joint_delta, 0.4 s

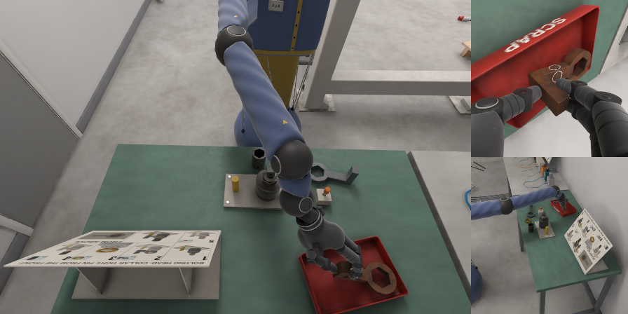R joints 92 0 -99 27 -46 26 50, 1199 123 931, 38 56 -73, 4 78 62, 23, tips 0 -23 175, 15 19 178, -15 26 178. Torso joints 593. Base. Camera 1331 -135 1634, -56 -6 -83, -7 100 -2

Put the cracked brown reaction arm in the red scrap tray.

R486509514510514491497485t500528487i500476488m500477490
